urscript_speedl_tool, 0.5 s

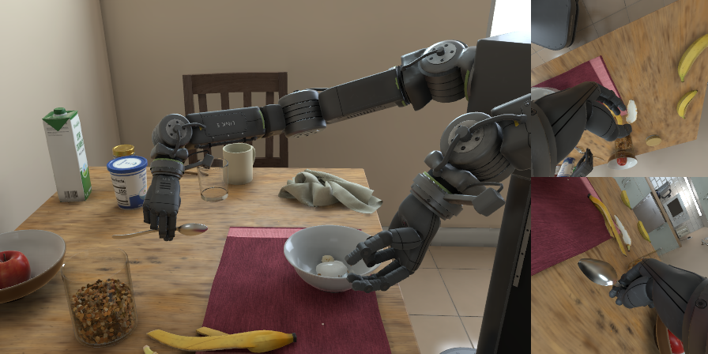R -200 473 808, -17 99 -1, 9 0 -100, 0, tips 13 46 99, 19 37 103, 4 32 99, -9 35 47, -18 35 43. L 104 336 488, -94 24 -25, -20 -96 -18, 24, tips 12 -21 104, 19 -58 105, 5 -58 105, -8 -34 56, -18 -33 50. Camera 539, -1 40 92, 100 2 0

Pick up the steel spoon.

speedl(in_tool([-0.001, 0.000, -0.001, 0.01, 0.00, 0.00]), a=5) # right
rq_move(253) # right
set_thumb([0.000, 0.000, 0.000]) # right
set_index([0.000, 0.000, 0.000]) # right
set_middle([0.000, 0.000, 0.000]) # right
set_ring([0.000, 0.002, 0.000]) # right
set_little([-0.001, 0.003, -0.001]) # right
speedl(in_tool([0.000, 0.000, 0.000, 0.00, 0.00, 0.00]), a=5) # left
rq_move(179) # left
set_thumb([0.000, 0.000, 0.000]) # left
set_index([0.000, 0.000, 0.000]) # left
set_middle([0.000, 0.000, 0.000]) # left
set_ring([0.000, 0.000, 0.000]) # left
set_little([0.000, 0.000, 0.000]) # left
